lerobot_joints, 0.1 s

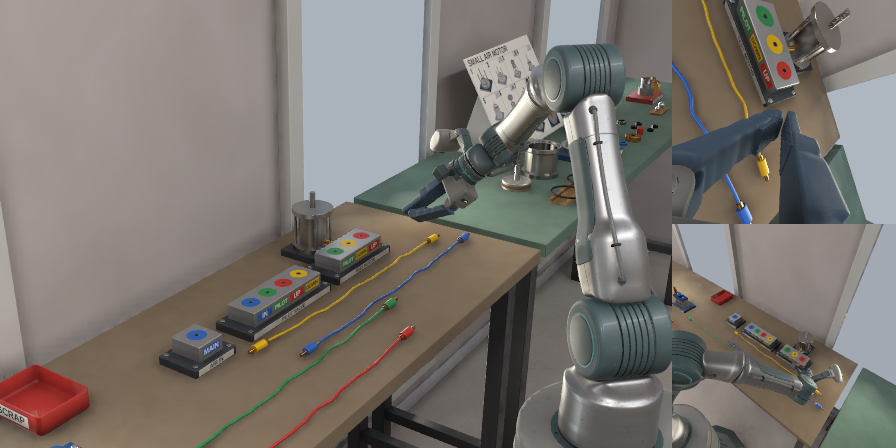R joints 66 26 103 64 46 32, 426 -497 941, 73 -5 -68, 39 -79 47, 3. Torso joints 46. Camera 173 1267 1664, 21 -90 -39, -97 -23 0
{"j1.pos": 66.1, "j2.pos": 25.9, "j3.pos": 103.4, "j4.pos": 64.3, "j5.pos": 45.8, "j6.pos": 31.7, "grip.pos": 4, "t1.pos": 45.8}

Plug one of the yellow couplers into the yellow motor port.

{"j1.pos": 64.5, "j2.pos": 24.9, "j3.pos": 100.6, "j4.pos": 52.1, "j5.pos": 43.5, "j6.pos": 37.0, "grip.pos": 36, "t1.pos": 45.8}
